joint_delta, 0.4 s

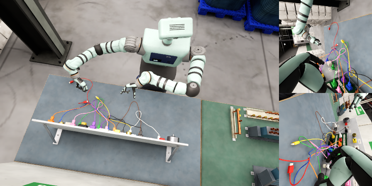R joints -3 59 40 90 126 -102 -63, 391 -571 170, 47 -18 -86, 37 93 1, 19, tips 14 17 91, 14 61 91, 5 36 62. L joints 109 18 -83 106 58 -61 36, 398 -212 252, 69 -12 -71, 18 98 0, 60, tips 13 10 103, 13 -89 104, 5 -37 62. Torso joints 238. Base. Camera 764 -136 1290, -36 0 -93, -15 99 6

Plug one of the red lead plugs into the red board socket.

R580492470308455493377499t500500500i500500500m500500499 L499502500503498500501501t500500501i500500500m500500500 B500500500
